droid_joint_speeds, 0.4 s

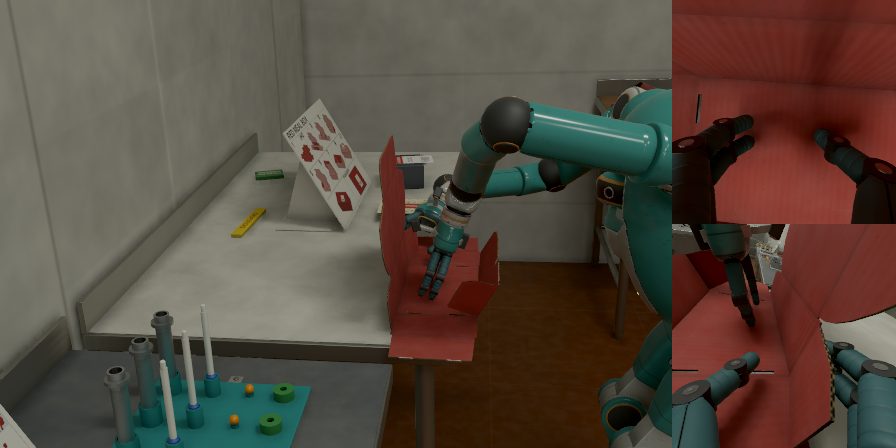R joints 47 46 -25 88 115 -49 2, 558 -87 846, 25 93 -28, 94 -17 29, 49, tips 0 -34 145, 12 37 147, -12 28 146. L joints 125 42 -116 106 -104 55 6, 525 76 822, 34 6 -94, 1 -100 -6, 60, tips 0 39 145, 12 -38 147, -12 -38 147. Torso joints 422. Base. Camera 435 1627 1548, 17 -92 -35, -99 -16 -5

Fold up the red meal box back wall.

[-0.05, -0.10, -0.15, 0.07, -0.30, 0.33, 0.05, 0.63, 0.000, 0.000, 0.000, 0.000, -0.010, -0.001, 0.000, 0.008, 0.001, 0.00, 0.00, 0.00, 0.00, 0.00, 0.00, 0.00, 0.51, 0.000, 0.000, 0.000, 0.000, 0.000, 0.000, 0.000, 0.000, 0.000, 0.000, 0.000, 0.000, 0.000]
